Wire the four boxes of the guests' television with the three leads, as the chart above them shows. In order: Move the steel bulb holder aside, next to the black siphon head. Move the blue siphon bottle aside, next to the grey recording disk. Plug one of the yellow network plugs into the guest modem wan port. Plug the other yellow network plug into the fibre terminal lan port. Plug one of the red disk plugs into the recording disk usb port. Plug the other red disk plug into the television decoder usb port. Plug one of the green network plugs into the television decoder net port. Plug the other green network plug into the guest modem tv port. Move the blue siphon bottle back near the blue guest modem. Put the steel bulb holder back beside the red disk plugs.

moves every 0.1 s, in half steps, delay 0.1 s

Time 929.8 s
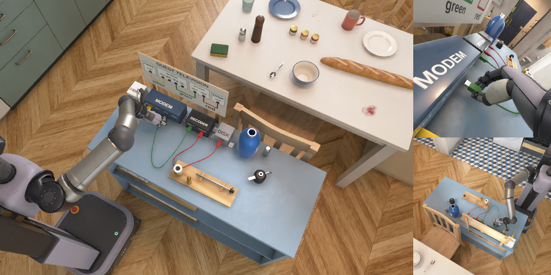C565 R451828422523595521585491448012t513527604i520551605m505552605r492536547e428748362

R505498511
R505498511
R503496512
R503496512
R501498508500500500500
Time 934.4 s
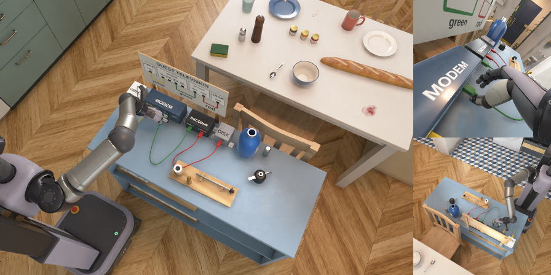C565 R451822424521594528587495451026t513520604i520559606m505559606r492534556e430745359

R489488491508496501500
R494494497
hold
hold
hold
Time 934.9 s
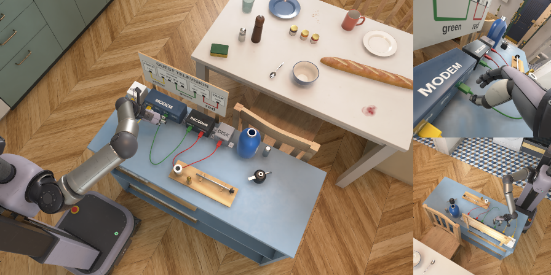C565 R450820422519591536589500454026t513520604i520559606m505559606r492534556e433743354

R496494496506500497500
R495486493509500495500
R490474483519500490500
R487464473527500487500
R480458462532500482500
R472458451536500482500
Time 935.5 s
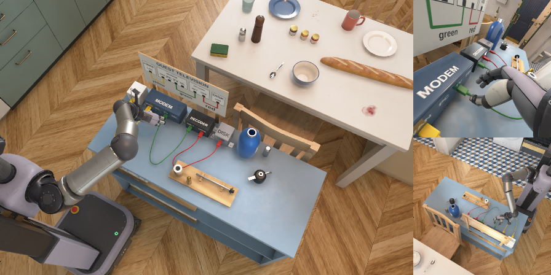C565 R449817420523587543589500454026t513520604i520559606m505559606r492534556e434740350

R465460440536500482500
R460464434536500482500
R465472440528500485500
R473480455523500489500
R483488474
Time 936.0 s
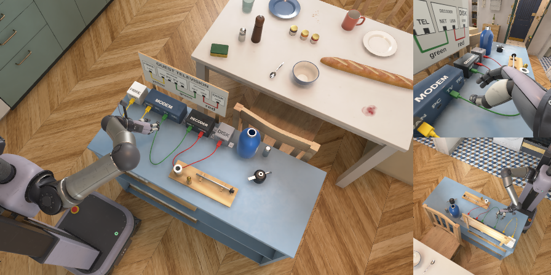C565 R443809409532571562589500454026t513520604i520559606m505559606r492534556e437736340

R490494487
hold
hold
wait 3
R498500500500500498500
hold
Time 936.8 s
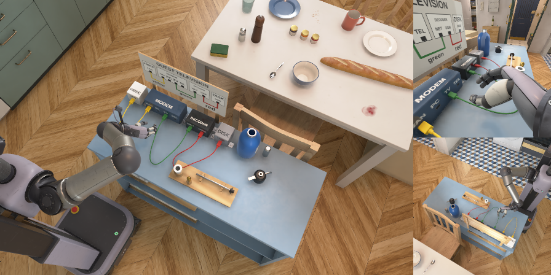C565 R441807406534567566589501454026t513520604i520559606m505559606r492534556e438736338

R500500500
hold
hold
hold
hold
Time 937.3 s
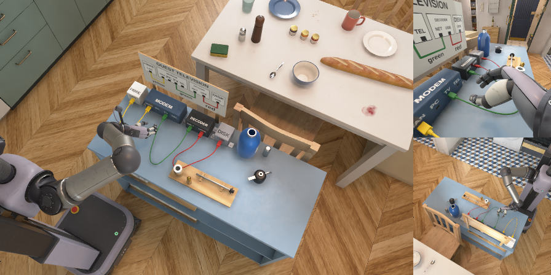C565 R442807406534567566589500454026t513520604i520559606m505559606r492534556e438736339

B500499500
B500493500
B499481500
B498467501
B498454501
B498444501
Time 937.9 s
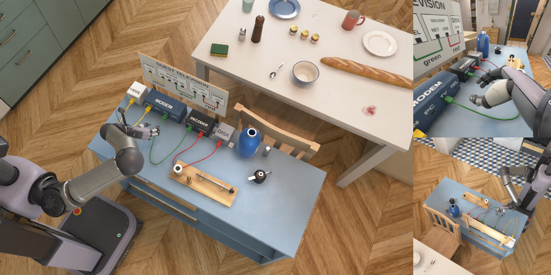C565 R447807403535567566589500454026t513520604i520559606m505559606r492534556e443736335

B498438501
R500500500 B497435502
B497435501
B497439501
B498446501
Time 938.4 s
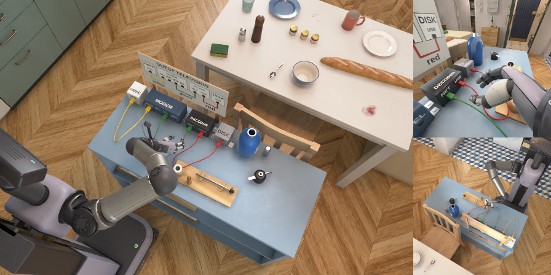C565 R474807387534567566589500454026t513520604i520559606m505559606r492534556e470736320

B499456501
B499468501
B499483500
hold
hold
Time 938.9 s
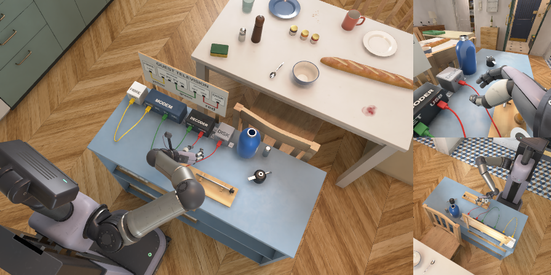C565 R492808377534567566589500455026t513520604i520559606m505559606r492534556e488736311

hold
hold
hold
hold
hold
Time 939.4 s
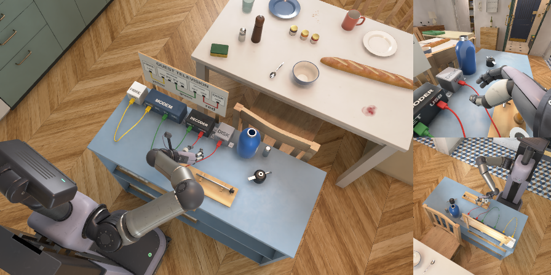C565 R492808378534567566589500454026t513520604i520559606m505559606r492534556e488736310

R502488504500502500500t500496500i500504500m500504500
R513474507500504500500t500488500i500512500m500512500
R537452510500508500500t500480500i500520500m500520500
R560436511500510498500t500481500i500518499m500518499
R580420513502514498500i500511499m500511499
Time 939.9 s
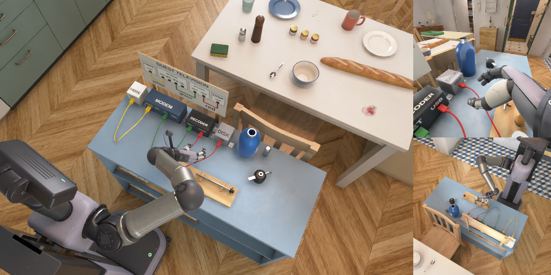C565 R493804378535567566588500453049t512509605i520571606m505571606r492534556e488735309

R590414512502514498500
R594408513502514498500
R596408513502514498500
R596414513502516498500
R596426513502516500500
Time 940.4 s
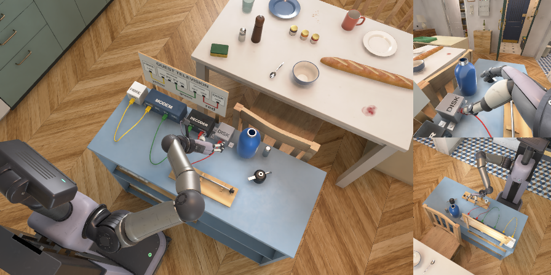C565 R511788381542566563584500445072t512497604i520582605m505581605r492534556e488731301

R598452513502516498500
R598480515502514498500
R596506513502514498500
R590522514502514498500
R574524510502512498500
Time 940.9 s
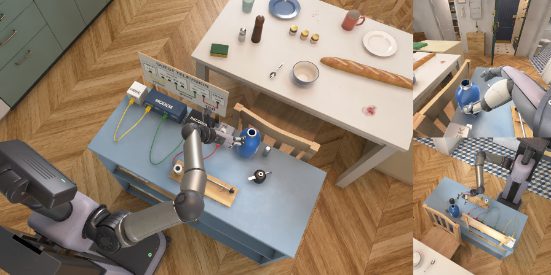C565 R531780384548565559577500437072t512497604i520582605m505581605r492534556e488731302

R553520508502508498500
R531512505
hold
hold
hold
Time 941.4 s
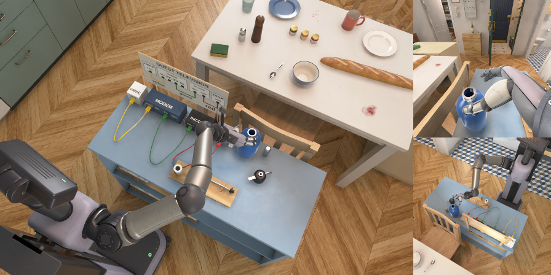C565 R542784385552564556574500432072t512497604i520582605m505581605r492534556e488734307

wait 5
R496496498
hold
hold
hold
hold
R505506506
R513514511
R524528517
R531538521
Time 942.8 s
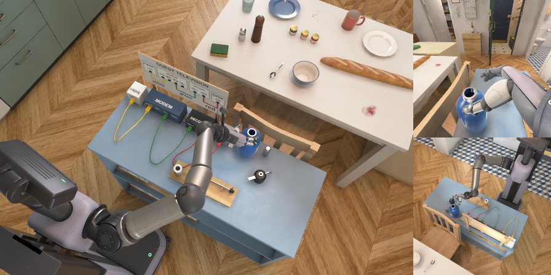C565 R543784386552564556574500432072t512497604i520582605m505581605r492534556e488735307

R528540519500502500500
R520540516
R511532511
R505524507
hold
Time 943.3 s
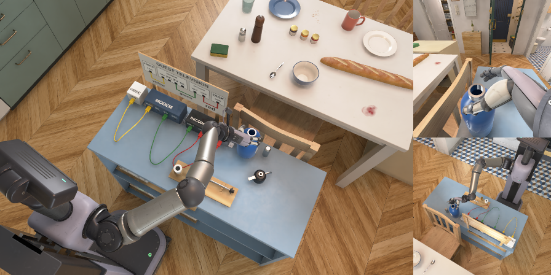C565 R548792389552565556573500432072t512497604i520582605m505581605r492534556e488740313

hold
R498500500
Rt500504500i500495500m500495500
Rt500505500i500494500
Rt500505500i500494500m500495500
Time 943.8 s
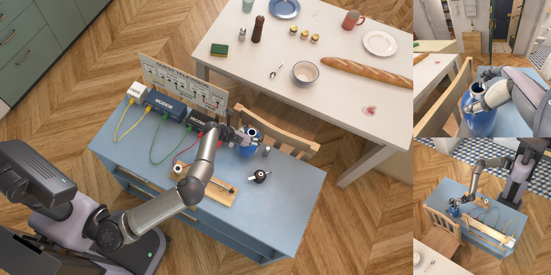C565 R549794390552564556573500432067t513499605i520579605m505579605r492534556e488741315

Rt500505500i500494500m500495500
Rt500505500i500494500m500495500
Rt500505500i500494500m500495500
Rt500504500i500495500m500495500
Rt500504500i500495500m500495500
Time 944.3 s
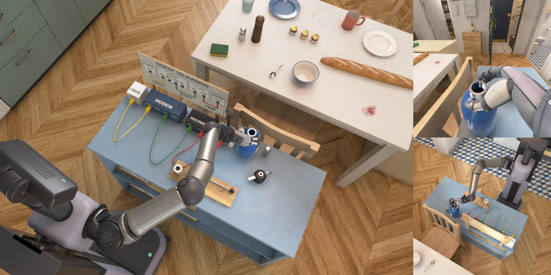C565 R549794390552564556573500432051t513506605i520569605m505571605r492534556e488741315

Rt500504500i500495500m500495500
Rt500504500i500495500m500495500
Rt500504500i500495500m500501500
Rt500504500i500495500m500501500
Rt500504500i500495500
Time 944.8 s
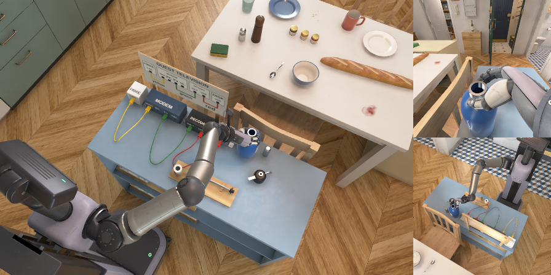C565 R549794390552564556573500432040t513512605i520562605m505568605r492534556e488741314

Rt500504500i500495500
Rt500505500i500501500
Rt500506499i499497499m500497499
Rt501517496i499491497m500491498r500500498
Rt502527492i498484496m500485497
Rt503529490i498484495m499485496r500500497
Rt503530490i498484496m499484496
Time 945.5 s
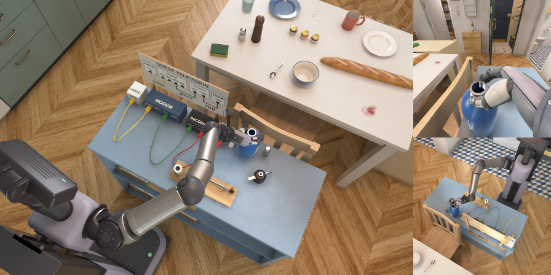C565 R549794390552564556573500432033t513517604i520558605m506567605r492534554e488741315

Rt503528490i498486496m499484496r500500498
Rr500500498
Rt500522492i499490497m498483495r500501498
Rr500501498
hold
